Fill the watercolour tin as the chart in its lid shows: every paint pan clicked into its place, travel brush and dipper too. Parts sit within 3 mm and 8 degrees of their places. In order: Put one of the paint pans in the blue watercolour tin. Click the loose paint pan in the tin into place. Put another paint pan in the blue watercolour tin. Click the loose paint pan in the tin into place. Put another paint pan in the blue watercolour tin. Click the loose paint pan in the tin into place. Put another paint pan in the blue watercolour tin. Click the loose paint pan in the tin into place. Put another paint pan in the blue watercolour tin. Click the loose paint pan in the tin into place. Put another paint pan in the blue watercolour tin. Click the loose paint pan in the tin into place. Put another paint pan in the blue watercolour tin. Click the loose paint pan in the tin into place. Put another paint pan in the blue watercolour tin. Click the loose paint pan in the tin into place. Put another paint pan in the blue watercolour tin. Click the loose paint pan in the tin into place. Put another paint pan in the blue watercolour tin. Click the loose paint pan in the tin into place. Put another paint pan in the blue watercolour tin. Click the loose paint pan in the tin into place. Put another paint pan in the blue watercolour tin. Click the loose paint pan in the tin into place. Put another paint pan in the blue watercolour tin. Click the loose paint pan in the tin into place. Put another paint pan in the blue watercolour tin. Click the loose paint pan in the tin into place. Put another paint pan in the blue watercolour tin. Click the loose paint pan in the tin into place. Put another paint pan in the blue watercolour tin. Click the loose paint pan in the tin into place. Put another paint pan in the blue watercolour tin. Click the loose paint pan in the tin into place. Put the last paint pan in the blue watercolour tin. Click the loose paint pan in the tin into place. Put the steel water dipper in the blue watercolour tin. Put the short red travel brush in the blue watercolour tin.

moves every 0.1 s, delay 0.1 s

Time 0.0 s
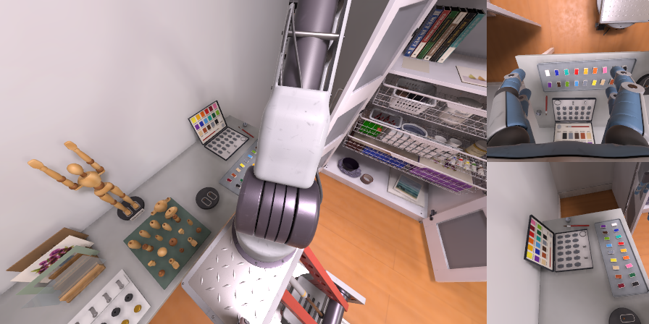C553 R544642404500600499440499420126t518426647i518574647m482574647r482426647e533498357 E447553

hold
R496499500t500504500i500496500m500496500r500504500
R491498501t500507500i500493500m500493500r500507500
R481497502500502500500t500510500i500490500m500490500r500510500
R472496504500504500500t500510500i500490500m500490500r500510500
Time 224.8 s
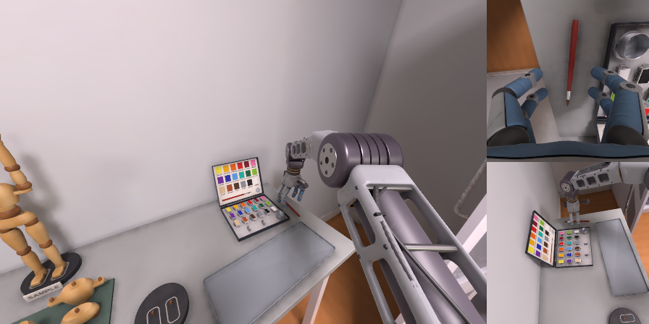C524 R554624411500600501411500455049t518464646i518529645m482528645r482471645e551533320 E518524

R497501498t500497500i500506500m500508500r500493500
R499501499t500498498i500505498m500506498r500495498
Rt500503499i500496499m500496499r500504499
Rt500510498i500487497m500487497r500513497
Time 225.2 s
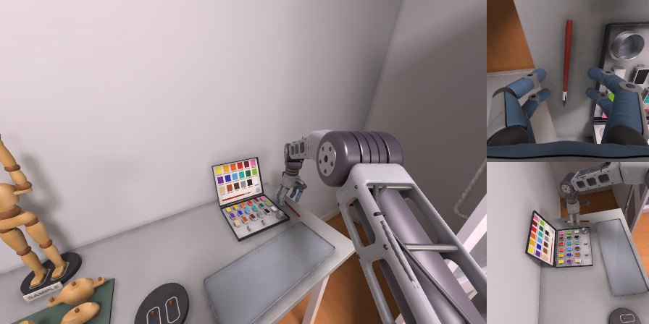C524 R553625410500600500411500455064t518459644i518539644m482539644r482461644e551532320 E518524

Rt500501496i500501496m500500496r500500496
Rt500502499i500497499m500497499r500503499
R500501500t500510497i500486496m500486496r500514496
Rt500498499i500504500m500505500r500495500
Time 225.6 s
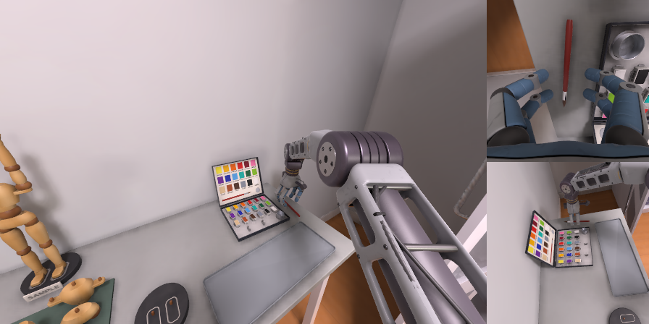C524 R553625410500600500411500455049t518466642i518531642m482531641r482469641e551532320 E518524

Rt500505499i500492497m500492497r500508497
R500501500t500491500i500512499m500512499r500488499
R500502500t500497495i500505494m500505494r500495494
R500503500t500497495i500505494m500505494r500495494
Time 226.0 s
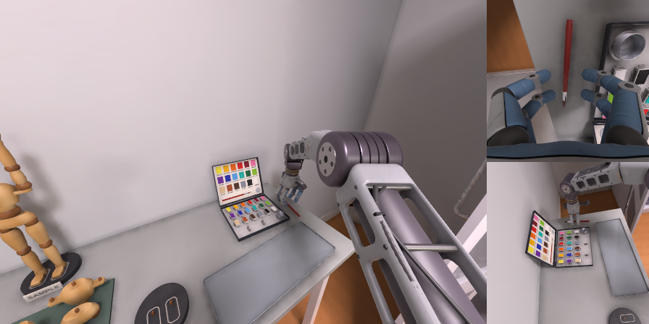C524 R553625410500600500411500455050t518465641i518531640m482531640r482469640e551532320 E518524

R500503500t500503492i500500493m500500493r500500493
R500503500t500501498i500497495m500497495r500503495
R500502500t500500499
Rt500500499
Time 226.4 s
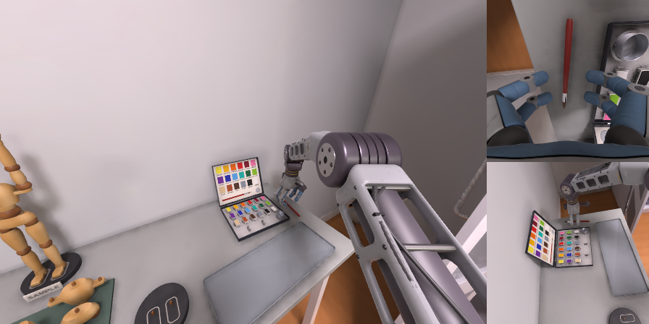C524 R553626410500600500411500455050t518465635i518531631m482531631r482469631e551533320 E518524

Rt500502497
Rt500503496
Rt500504500i500496499m500496499r500504499
Rt500500501i500498500m500498500r500502500
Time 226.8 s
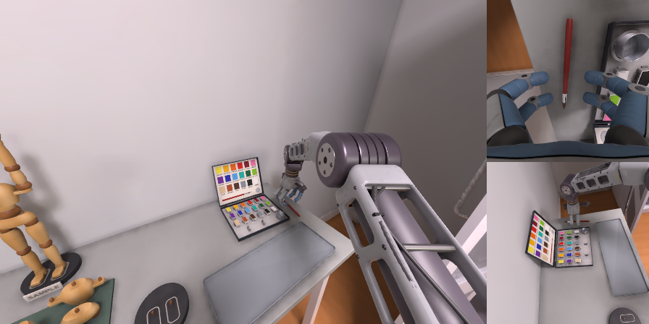C524 R553626410500600500411500455046t518468631i518530631m482530631r482470631e551533320 E518524

R501501500500503500500t500503500i500498500m500498500r500502500
R502503500500505500500t500500498i500498499m500498499r500502499
R503507499499506500500t500503498i500494498m500495498r500505498
R502511499499505500500t500501499i500497500m500497500r500503500
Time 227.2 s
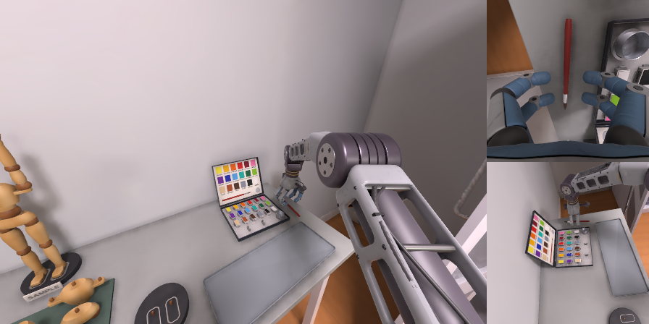C524 R553627410500600500409500459043t518470631i518528630m482528630r482472630e551533321 E518524

R502513499500504500500t500504500i500496501m500496501r500504501
R501512500500503500500t500505500i500496501m500496501r500504501
R501509500t500505500i500495500m500496500r500505500
R500507500t500504500i500495500m500495500r500505500
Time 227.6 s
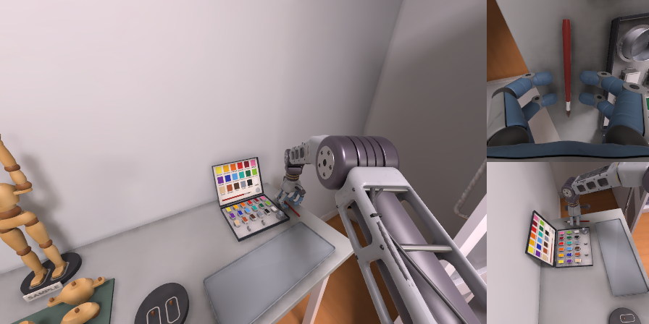C524 R554632410500600500407500464033t518474631i518523631m482523630r482477631e552536322 E518524

Rt500504500i500497500
Rt500504500
Rt500504500i500498500m500497500r500502500
Rt500504500i500495500m500495500r500505500
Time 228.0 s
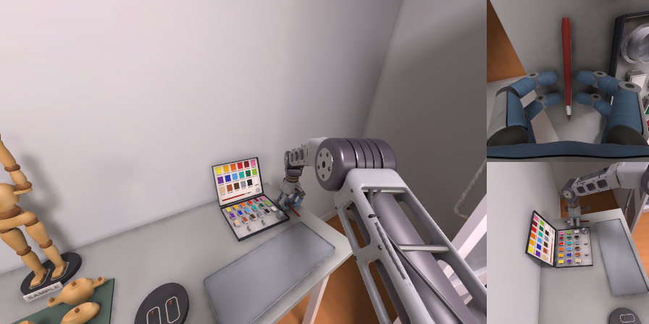C524 R554633410500600500407500464024t518479631i518519631m482519630r482481630e552536322 E518524

Rt500504500
Rt500504500i500495500m500495500r500505500
Rt500504500i500495500m500495500r500505500
Rt500504500i500495500m500495500r500505500
